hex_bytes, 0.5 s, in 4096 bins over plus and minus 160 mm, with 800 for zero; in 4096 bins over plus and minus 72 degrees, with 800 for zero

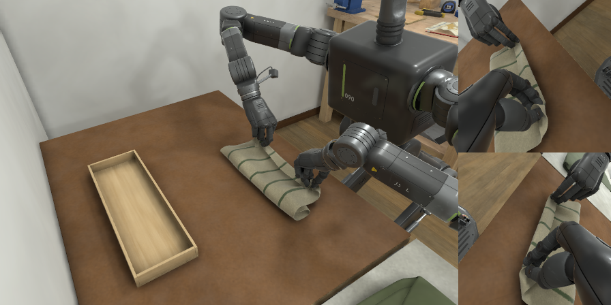R 94 581 821, 0 100 0, 50 0 -87, 0, tips 14 38 124, 24 48 125, 6 52 125, -10 43 56, -22 42 51. L 203 583 627, 0 100 0, 50 0 -86, 0, tips 16 -46 123, 23 -60 124, 6 -57 125, -10 -43 56, -22 -42 51. Base. Camera 619, -2 60 80, 100 3 0

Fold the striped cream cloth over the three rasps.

8017C47EF800800800AA67EB5FA853836A028478119D18458027EE84A8077E18348098377E98008008009C07EEA2585C8126A282C81066583780281284A80080D83A800800800
